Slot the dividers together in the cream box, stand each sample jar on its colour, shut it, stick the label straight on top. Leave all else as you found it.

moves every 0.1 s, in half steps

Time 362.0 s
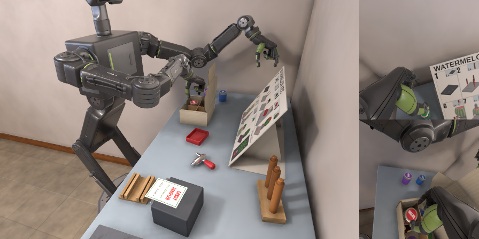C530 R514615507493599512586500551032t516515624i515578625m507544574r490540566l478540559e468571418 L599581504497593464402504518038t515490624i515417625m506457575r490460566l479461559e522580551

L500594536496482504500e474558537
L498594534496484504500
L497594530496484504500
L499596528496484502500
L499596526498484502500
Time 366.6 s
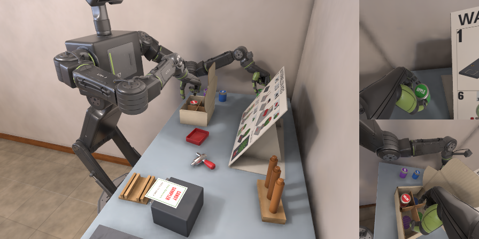C530 R507608489493599513586499551032t516515624i515578625m507544575r490540566l478540559e458567400 L601613511501591459400500498024t515481624i515428626m506456564r490459557l479460552e511599558

R464466404500498500500 L495398480498500500500
R468468403 L491396478m500499499r500498499l500499499
R467468401 L483396479
R467466401500500502500 L475398477
R469464399 L471398475
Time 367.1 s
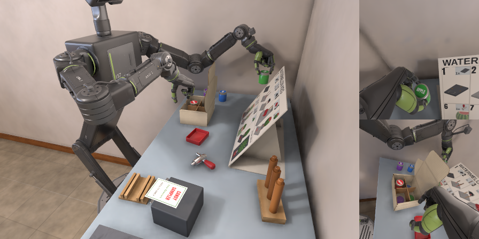C530 R498599462493599514586499551032t516515624i515578625m507544575r490540566l478540559e438563381 L598586505501591459400500497025t515481624i515427626m506455563r490457556l478458551e519588553

R471464401 L468402467
R471462401498500500500e418476462 L468406457
R474458403e427476471 L475416441502500500500
R478458409498500500500 L485426435
R483476445498500502500 L492458454
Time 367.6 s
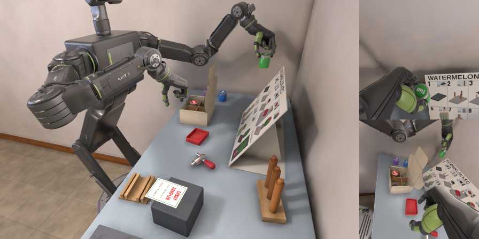C530 R491590438493599513586499551032t516515624i515578625m507544575r490540566l478540559e416558371 L592565494501591459400500497025t515481624i515428626m506455563r490457556l478458551e524574542

R493488482
hold
hold
hold
hold
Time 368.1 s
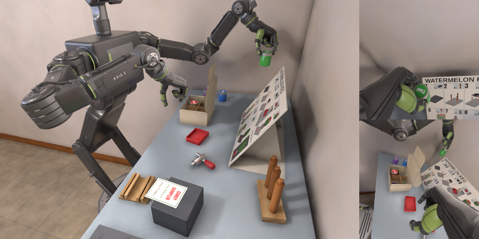C530 R490588434493599512586500551032t516515624i515578625m507544575r490540566l478540559e415557370 L592561491501591459400500497025t515481624i515427626m506455563r490457556l478458551e524572540

hold
L496498500
hold
hold
hold
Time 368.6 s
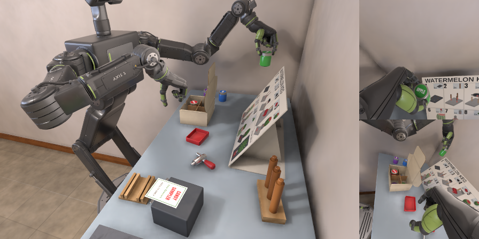C530 R490588434493599512586500551032t516515624i515578625m507544575r490540566l478540559e415557370 L592561491501591459400500497025t515481624i515428626m506455563r490457556l478458551e524573540

B497500501
R498498500 Lt503482497 B488499505
B474497509
B461496514
B450495517
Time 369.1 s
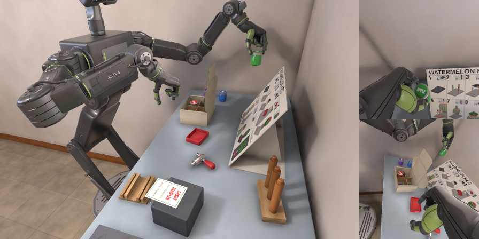C530 R481588441492599512584500554032t516515624i515578625m507544575r490540566l478540559e409557374 L581562501502591459400500494025t516481625i515428626m506455563r490457556l478458551e513573547

B443494520
Lt500482496 B439493522
B439493522
B442493521
B448494518
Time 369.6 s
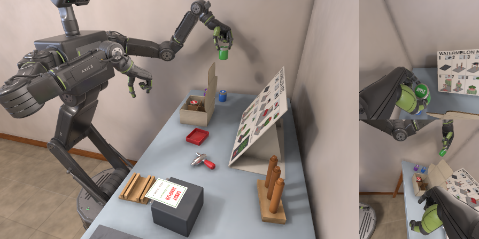C530 R456588457492599511580500560032t516515624i515578625m507544575r490540566l478540559e389557385 L552561524505591459401500487025t516481624i515427626m506455563r490457556l478458551e479573566

B457495515
B468497512
B481498508
hold
hold
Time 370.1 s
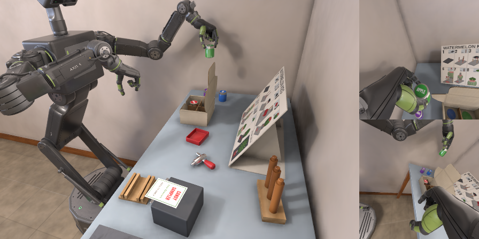C530 R443588464492599511578500563032t516515624i515578625m507544575r490540566l478540559e379557390 L536561535507591460401500483025t516481624i515427626m506455563r490457556l478458551e462572574

L491534470496498498500 B500500500
L469562445492496496500
L453570436492494494500
L453566438492492494500
L461574438494488498500
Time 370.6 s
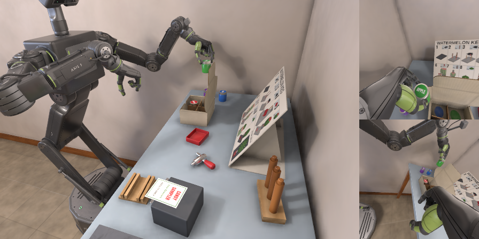C530 R444588463491599511578500563032t516515624i515578625m507544575r490540566l478540559e379557390 L529578519513588455403502477025t515481624i515427626m506455563r490457556l478458551e457589571

L467578435496486500500
L471576433498484502500
L471572431500480502500
L472564423502476502500e486518455
L476558415506472504500e502490454
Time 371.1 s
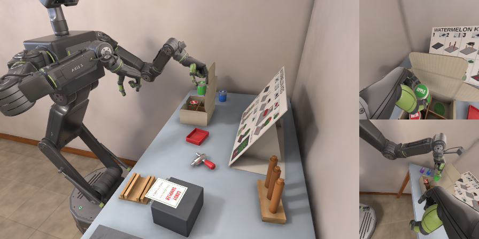C530 R444588463491599511578500563032t516515624i515578625m507544575r490540566l478540559e379557390 L522599500519589458409501459025t515481624i515427626m506455563r490457556l478458551e450601561

L484546411508470506500e511468433
L490534412510470508500e504462412
L495516444506482506500e499474436
L495504482502494502500
L498498506
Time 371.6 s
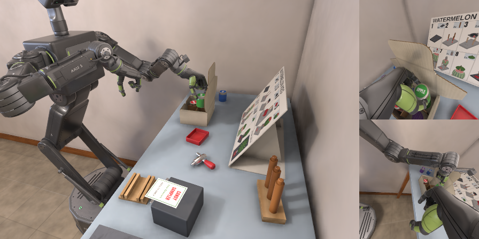C530 R444588463491599511578500563032t516515624i515578625m507544575r490540566l478540559e379557390 L521606485522592467417500444025t515481624i515427626m506455563r490457556l478458551e451594546

hold
L498496504
hold
L504506500500498500500
L518524501
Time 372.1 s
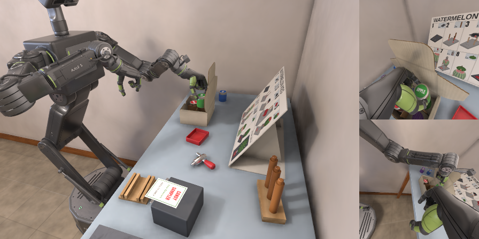C530 R444588463491599511578500563032t516515624i515578625m507544575r490540566l478540559e379557390 L522607485522592467417500444025t515481624i515427626m506455563r490457556l478458551e451594546

L520540503500498500500
L510546504
L500550504
L498550502
L498548502
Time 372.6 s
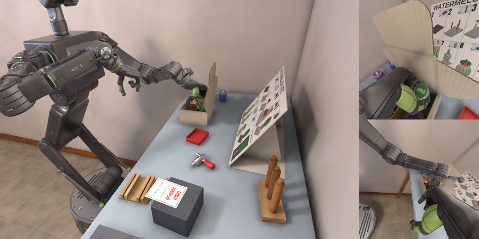C530 R444588463491599511578500563032t516515624i515578625m507544575r490540566l478540559e379557390 L524620485522592467418500443025t515481624i515427626m506455563r490457556l478458551e449599546

L498540502
L498534502
L498524504
L498514504
L498504504
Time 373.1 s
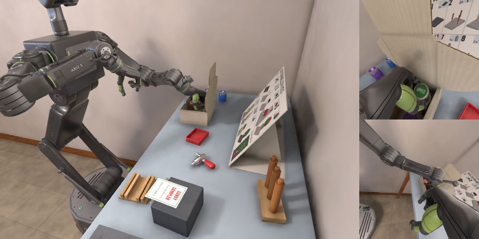C530 R444588463491599511578500563032t516515624i515578625m507544575r490540566l478540559e379557390 L524628485523592467418500443025t516481624i515428626m506455563r490457556l478458551e447602546

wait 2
L498504502t500487498i501514497
Lt500495499i500505499
Lt500501500i500499500
Lt500503500i500497500
Lt500505500i501495500
hold
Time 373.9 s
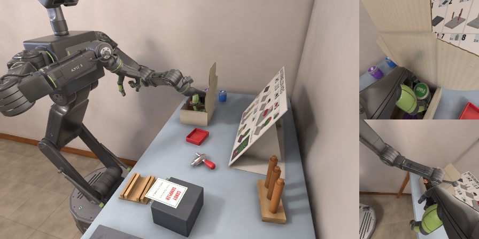C530 R444588463491599511578500563032t516515624i515578625m507544575r490540566l478540559e379557390 L524629485523592467418500443030t516484624i515425625m506455563r490457556l478458551e446602546

Lt500502500
Li500498500
L500496504i500498500
hold
L500492504i500498500
L496470504e510488504
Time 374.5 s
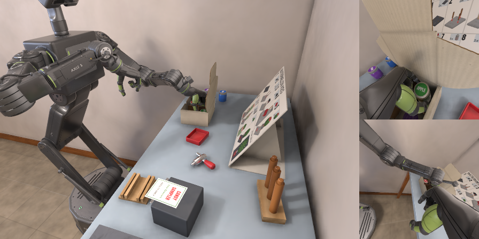C530 R444588463491599511578500563032t516515624i515578625m507544575r490540566l478540559e379557390 L524628485522592467418500443033t516486624i516422625m506455563r490457556l478458551e446602546

L494446508e514482505
L493434514502502500500m500501503r500501502l500501501e514480507
L489430523504506500500t499499500i499500500m500501506r500503503l501503503e517480515
L486428547510516500500m500500506r500501505l500501504
L483430571518524501500m500500506r500501503l500501503
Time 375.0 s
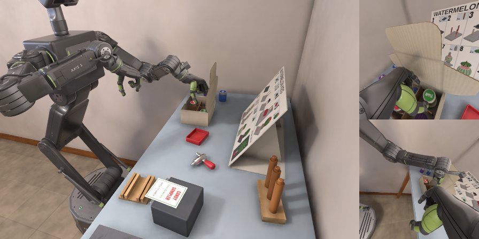C530 R444588463491599511578500563032t516515624i515578625m507544575r490540566l478540559e379557390 L522613489522592468416501446033t515486624i515421625m506456567r490459558l478460553e451598552

L488432581520528501500i500501500m500500505r500499505l501501505
L496432578522530501500m500501504r500501505
L505434572522530501500l501500504
L515440565522530501500r500500502
L525448561522530499500m500500501r500500501
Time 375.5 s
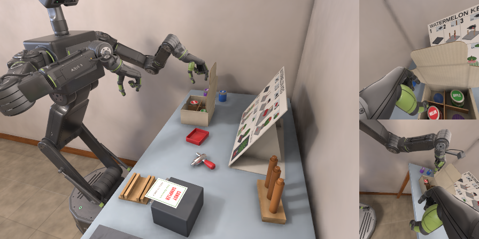C530 R444588463491599511578500563032t516515624i515578625m507544575r490540566l478540559e379557390 L521596509515597482405509472032t515486624i515421625m506457573r490460565l479461559e456591567

L533454557524528499500
L537462554524528501500
L542472550524528501500
L546486546524528499500
L548498542524528499500
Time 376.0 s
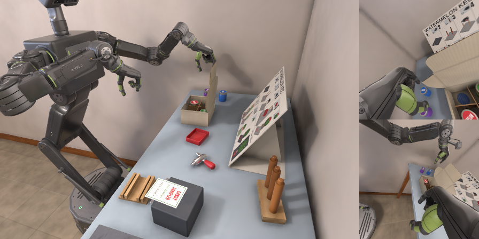C530 R444588463491599511578500563032t516515624i515578625m507544575r490540566l478540559e379557390 L533586525512599502401512504032t515486624i515421625m506457574r490460566l479461560e460580575

L552510542524528499500
L552524538524528499500
L552544534524526499500
L552558532524526499500
L549574530524526501500
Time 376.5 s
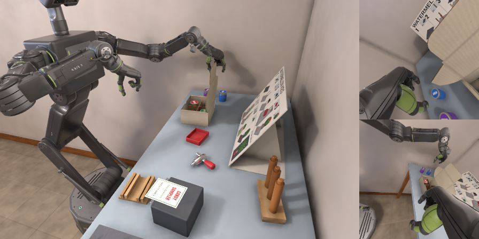C530 R444588463491599511578500563032t516515624i515578625m507544575r490540566l478540559e379557390 L547595536515597522405508531032t515486624i515421625m506457574r490460566l479461560e461577577

L545586526524524501500
L537596522522524499500
L529592519518520499500
L517558511512512499500
L502518502
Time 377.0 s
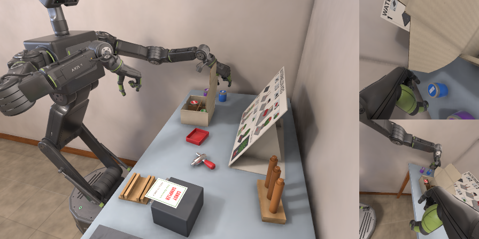C530 R445588463491599511578500563032t516515624i515578625m507544575r490540566l478540559e379557390 L558617542519592536413499549032t515486624i515421625m506457574r490460566l479461560e461580572

L496498500
hold
L496500500t500504500i500495500
L496518498
L494536496
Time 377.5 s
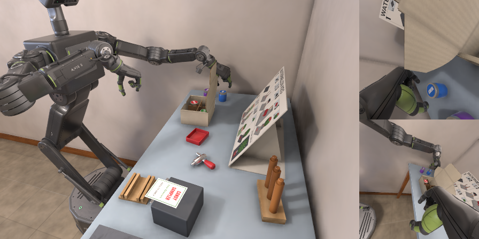C530 R444588463491599511578500563032t516515624i515578625m507544575r490540566l478540559e379557390 L557619542519591536413499549036t515488624i515418625m506457574r490460566l479461560e460581572

L494540496i500499500
L496532500
L496526500
L496520500
L496510500
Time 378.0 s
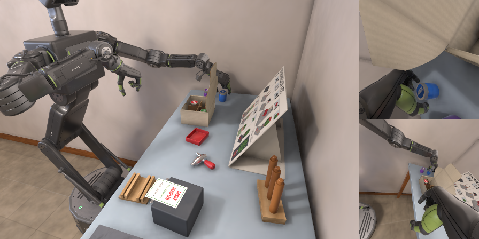C530 R444588463491599511578500563032t516515624i515578625m507544575r490540566l478540559e379557390 L557628542519591536413499549038t515490624i515417625m506457574r490460566l479461560e459584571

hold
hold
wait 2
Lt500495500i500505500
hold
Lt500495500i500505500
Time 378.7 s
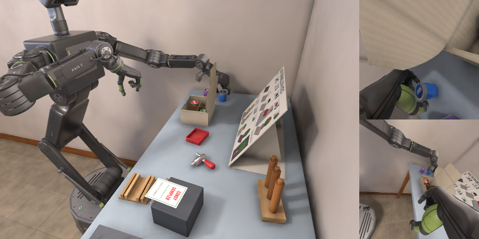C530 R444588463491599511578500563032t516515624i515578625m507544575r490540566l478540559e379557390 L557629542519591536413499549032t515486624i515421625m506457574r490460566l479461560e459584571

Lt500496500i500505500
Lt500497500i500505500
Lt500497500i500505500
Lt500496500i500505500
Lt500499500i500501500
Lt501494499i501507499m500500499l500500499
Lt501488498i501513497m500500497r500500497l500500497
Lt501483497i502518496
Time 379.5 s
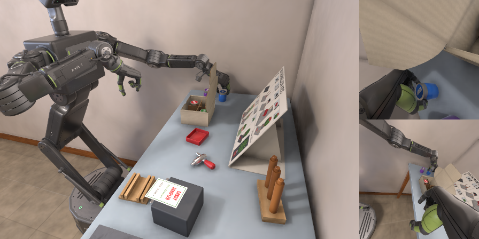C530 R444588463491599511578500563032t516515624i515578625m507544575r490540566l478540559e379557390 L557629542519591536413499549025t515481624i515427626m506457574r490460566l479461559e459584571

L498498500m500500497r500500497l501500497
Lt501482496i502518496m500500497r500500497l501499498
Li502517496m500500497l501499498
Lm500500497r500500497l500500498
L496492500
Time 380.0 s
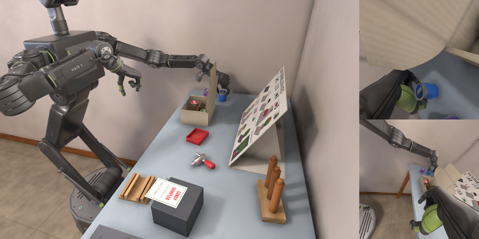C530 R444588463491599511578500563032t516515624i515578625m507544575r490540566l478540559e379557390 L557629541519591536413499549023t515481624i515428625m506456568r490460560l479460554e459584570

L496468500m500500497r500499497l500500498e506484506
L498440502
L496420502500502500500m500500497r500499498l500499498
L490412500500504502500
L482404499500506502500m500499498r499499499l500499499
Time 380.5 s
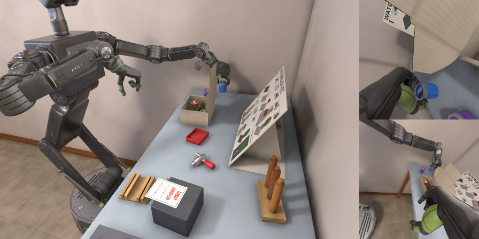C530 R444588463491599511578500563032t516515624i515578625m507544575r490540566l478540559e379557390 L556611541519591535414499551023t515481624i515428625m506456564r490459557l478459552e461579574

L476398499500510504500
L472396497500512506500
L468398493500512506500r500499499l500499499
L463400490500514506500
L459404484500516506500
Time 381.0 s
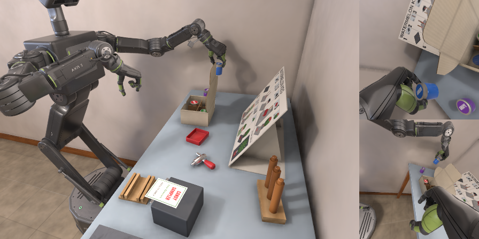C530 R444588463491599511578500563032t516515624i515578625m507544575r490540566l478540559e379557390 L548585539520592533421495561024t515481624i515428625m506455563r490457556l478458551e463569577

L451410474500520504500
L440420467498522504500e504468502
L432444453498526504500e502482502
L427472443498530504500
L431508435498532502500
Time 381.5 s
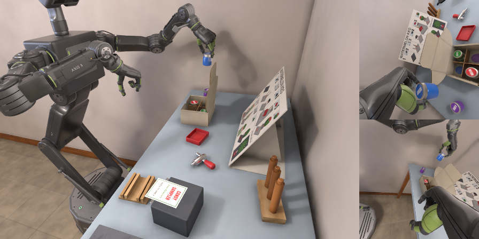C530 R444588463491599511578500563032t516515624i515578625m507544575r490540566l478540559e379557390 L533570529524593528436494576024t515481624i515428625m506455563r490457556l478458551e463564578

L443538435496530500500
L459566438496530498500
L474578447496526496500
L486588453498524496500
L496592458498524494500
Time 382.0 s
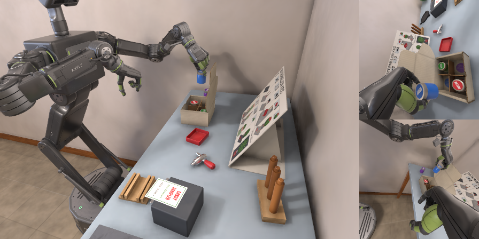C530 R445588463491599511578500563032t516515624i515578625m507544575r490540566l478540559e379557390 L524588512532593519457497590024t515481624i515428625m506455563r490457556l478458551e461577578

L508594466498522492500
L515586473498518492500
L511552485498512496500
L502516496
hold
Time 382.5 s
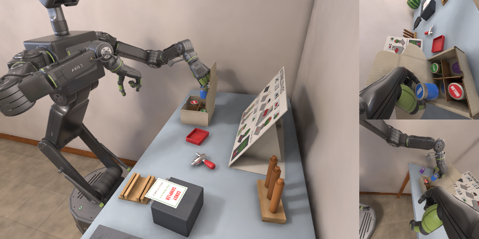C530 R445588463491599511578500563032t516515624i515578625m507544575r490540566l478540559e379557390 L527606506538592512470499596024t515481624i515428625m506455563r490457556l478458551e458586577

hold
hold
hold
L500496502
hold
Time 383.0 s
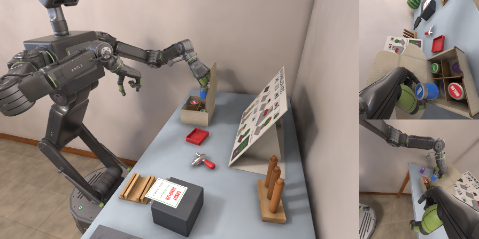C530 R444588463491599511578500563032t516515624i515578625m507544575r490540566l478540559e379557390 L527605506538592512470500595024t515481624i515428625m506455563r490457556l478458551e458586577

hold
hold
L510514500
L520534497
L514548497
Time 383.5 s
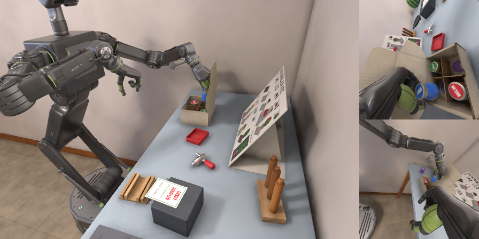C530 R444588463491599511578500563032t516515624i515578625m507544575r490540566l478540559e379557390 L530609506538592512470500595024t515480624i515428625m506455563r490457556l478458551e458587575

L502550500
L496552502
L496550502
L498546502
L498540500
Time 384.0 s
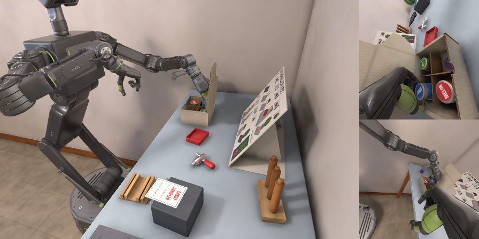C530 R444588463491599511578500563032t516515624i515578625m507544575r490540566l478540559e379557390 L530623506538592512470499595024t515481624i515428625m506455563r490457556l478458551e455593575

L498530500
L496520500
L498508502
hold
hold
hold
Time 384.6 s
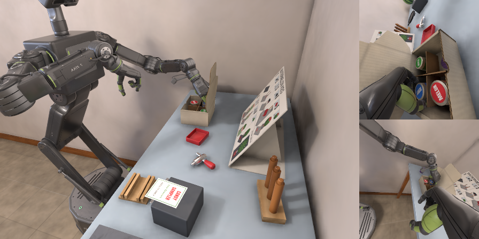C530 R444588463491599511578500563032t516515624i515578625m507544575r490540566l478540559e379557390 L530628505539591512470500595024t515480624i515428625m506455563r490457556l478458551e454595575

L498502502t501491499i501509499
Lt500499500i500500501
Lt500502500i500498500
Lt500504500i500496500
Lt500504500i500496499
Lt500504500
Lt500504500
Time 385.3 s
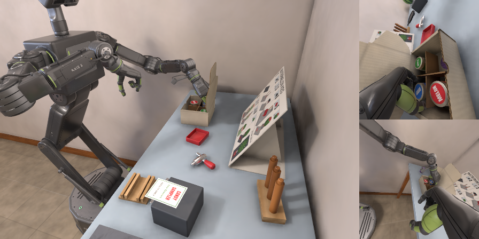C530 R444588463491599511578500563032t516515624i515578625m507544575r490540566l478540559e379557390 L530629505538592513470499595029t514483624i515423625m506455563r490457556l478458551e454595575

Lt500504500
Lt500504500
Lt500504500
L498484502t500504500
L498460502
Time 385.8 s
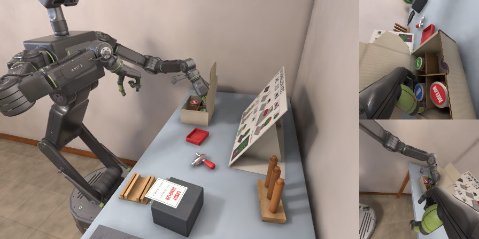C530 R444588463491599511578500563032t516515624i515578625m507544575r490540566l478540559e379557390 L530628505538592513470499595032t515486624i515422625m506455563r490457556l478458550e454595575

L498442502498498498500
L496440498496496498500m500500501l500500501
L492458494492490498500t500499500m500501502r500501502
L487482489486482497500t500498500i500499500m500501506r500501504l501502503
L483500485482476495500t500497500m500500506l501502506
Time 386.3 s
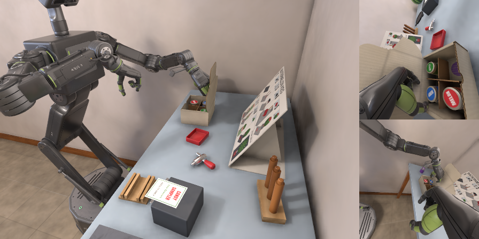C530 R444588463491599511578500563032t516515624i515578625m507544575r490540566l478540559e379557390 L529617504539591510463506593033t515487624i515422625m506456566r490458558l478459552e455593576

L481502483478472495500t500498500m500500506r500501506l500501503
L481500483478472495500m500500505l500500502
L481500485478474497500m500500504r500501505l500500502
L483498485478474497500r500500502e482526495
L483496487478474499500r500500502
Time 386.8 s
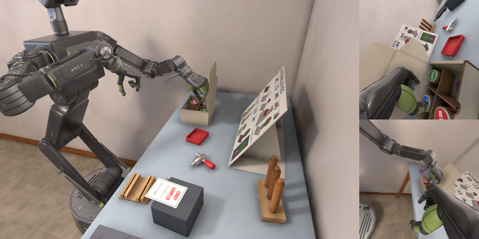C530 R444588463491599511578500563032t516515624i515578625m507544575r490540566l478540559e379557390 L525617499541591501442525577032t515485624i515421625m506456574r490460565l478460557e449602576

L483496489476474501500l501500501
L486496493476474503500
L488494497478472503500l500500501
L488492501478472505500
L490492504478474507500l500501501
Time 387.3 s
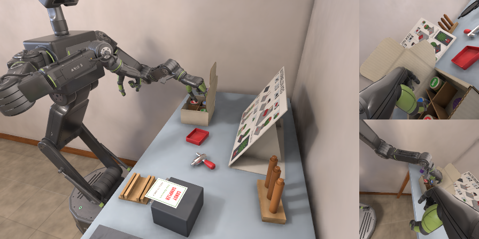C530 R444588463491599511578500563032t516515624i515578625m507544575r490540566l478540559e379557390 L521617497540591493426537556032t515485624i515421625m506456574r490459566l478460558e443609572

L492492510478476507500
L495492518478474509500
L497492524478474511500
L501492532481474513500
L506494540483474515500
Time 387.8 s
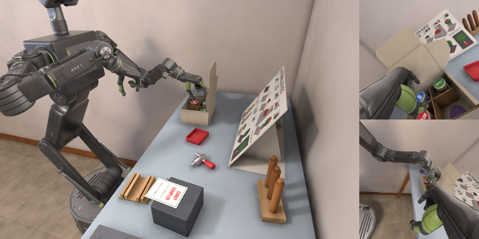C530 R444588463491599511578500563032t516515624i515578625m507544575r490540566l478540559e379557390 L520615501534592482411538525032t515485624i515421625m506456574r490460566l478461559e439614570

L510494552483476515500
L513494561485476517500
L517498573487474519500
L522500585489474521500
L526502593491476520500
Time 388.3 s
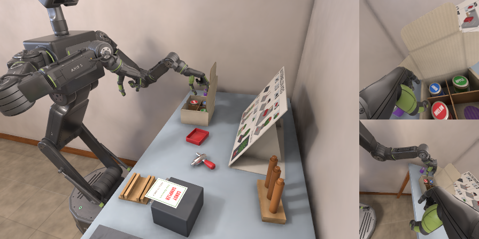C530 R444588463491599511578500563032t516515624i515578625m507544575r490540566l478540559e379557390 L524614516525594476403526501032t515485624i515421625m506456574r490460566l478461559e439614573

L530502597491478520500
L531506601493480518500e516480535
L531506601497480518500e516476537
L531506599499482518500
L533508599499484516500
